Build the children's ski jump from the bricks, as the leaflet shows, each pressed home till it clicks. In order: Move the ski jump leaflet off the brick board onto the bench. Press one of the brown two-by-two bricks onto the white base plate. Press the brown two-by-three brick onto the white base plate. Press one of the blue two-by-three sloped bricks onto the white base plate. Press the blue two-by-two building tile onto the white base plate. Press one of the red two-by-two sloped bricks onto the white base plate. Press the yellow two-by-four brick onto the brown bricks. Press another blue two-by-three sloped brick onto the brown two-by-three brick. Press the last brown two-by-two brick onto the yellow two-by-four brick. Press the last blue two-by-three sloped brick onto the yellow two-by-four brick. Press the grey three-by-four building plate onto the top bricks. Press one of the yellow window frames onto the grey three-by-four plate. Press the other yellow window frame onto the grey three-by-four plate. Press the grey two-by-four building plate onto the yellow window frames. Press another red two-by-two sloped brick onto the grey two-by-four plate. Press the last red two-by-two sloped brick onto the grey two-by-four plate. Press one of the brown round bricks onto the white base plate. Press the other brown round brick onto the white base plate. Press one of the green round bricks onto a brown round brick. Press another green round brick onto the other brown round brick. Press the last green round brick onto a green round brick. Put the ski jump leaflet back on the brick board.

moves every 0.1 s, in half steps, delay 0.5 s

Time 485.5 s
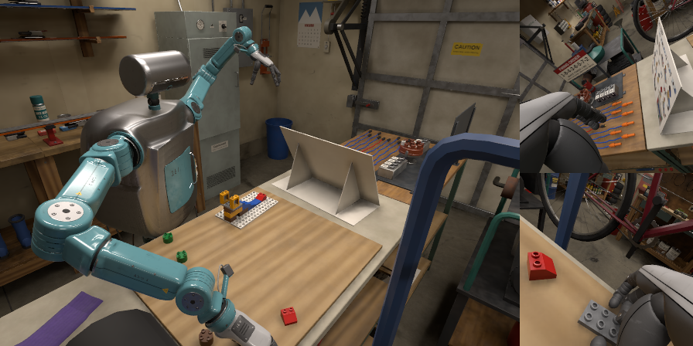C526 R498656356514597522583500444026t516519607i516575607m506544575e404583369 L505556603500600500403500523096t515512623i521394624m504394625e433555633

Rt500496500i501495500
Rt500502499i500498499m500500499
Rt501508498i501495497m500500497
Rt501514496i502492495
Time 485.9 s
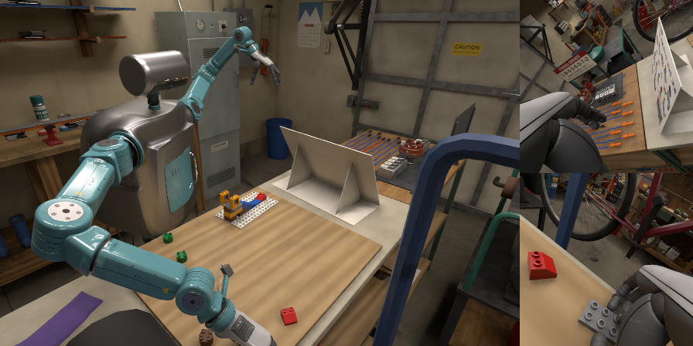C526 R497656356514597522583500444018t517523607i517568608m506544575e404583369 L505556603500600500403500523096t515512623i521394624m504394625e433555633

Rt501513496i502490495m500500497
Rt500513496i502487495m500500497
Rm500500497
Ri502486494m500500497
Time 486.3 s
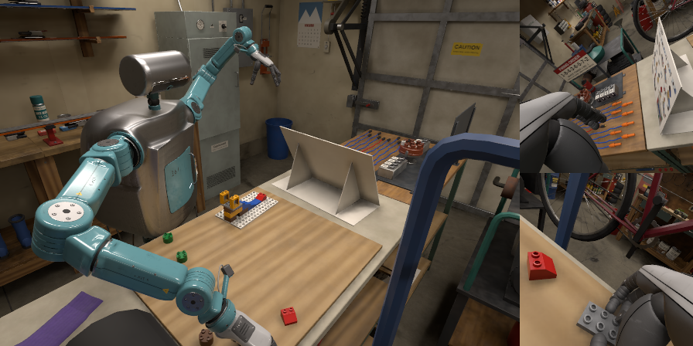C526 R498656356514597522583500444017t517523606i518565607m506544573e404583369 L505556603500600500403500523096t515512623i521394624m504394625e433555633

Rm500500497
hold
Rm500500497
R501498502
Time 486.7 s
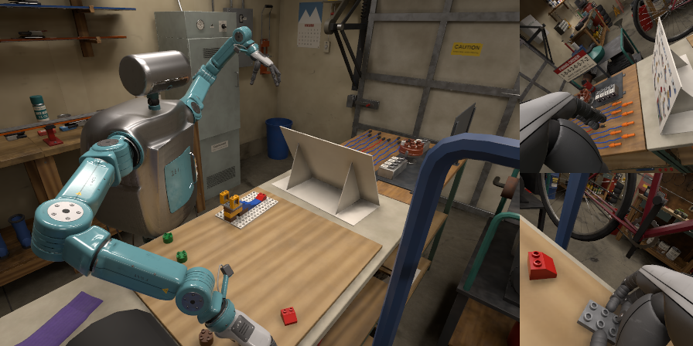C526 R497656356514597522583500444016t518525607i518566608m506544570e404583369 L505556603500600500403500523096t515512623i521394624m504394625e433555633

R500478509500496500500m500500497
R496454522500492500500
R490446549500484500500
R484452575500474500500t501513494m500501499
